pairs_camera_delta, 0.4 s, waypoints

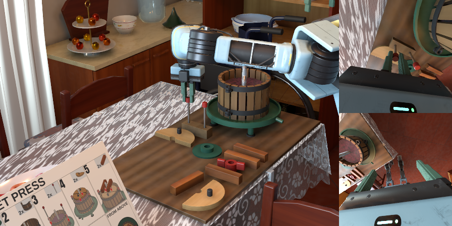R 542 -386 1953, 3 91 42, 85 -24 47, 110. L 67 -51 1926, 4 93 36, 92 11 -38, 16. Base. Camera 906, -3 -91 -42

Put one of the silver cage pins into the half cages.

R: position x=+0 y=+0 z=+0 | L: position x=+67 y=-127 z=-75 rotation rx=+1.4 ry=-0.2 rz=+0.3 grip=-16 | base forward=+0 left=+0 turn_left=+0.0
